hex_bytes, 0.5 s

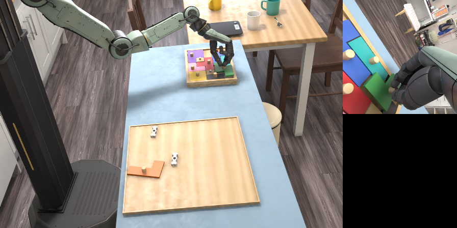R 150 975 1605, 6 92 -39, 99 -2 10, 0, tips 19 45 148, 31 65 150, 8 61 149, -13 50 70. Base. Camera 1848, -5 61 79, 100 9 0

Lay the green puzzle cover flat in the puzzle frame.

80980E8138947B47DDFFF800800800800800800800800800800800800800800800
